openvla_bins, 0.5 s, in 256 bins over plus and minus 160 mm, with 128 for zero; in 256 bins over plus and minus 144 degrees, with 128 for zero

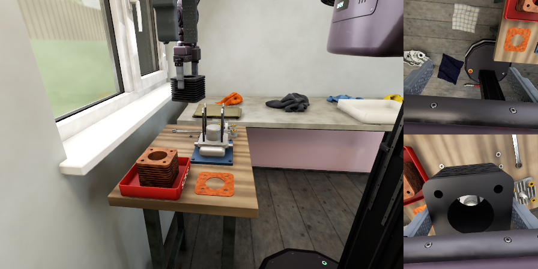R -48 -187 742, 2 92 40, 39 -37 84, 100. L -26 -130 262, 2 92 40, 14 -39 91, 110. Base. Camera 383, -2 -92 -40

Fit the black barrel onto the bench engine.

191 139 100 128 117 123 208 128 128 128 128 128 128 255 128 128 128
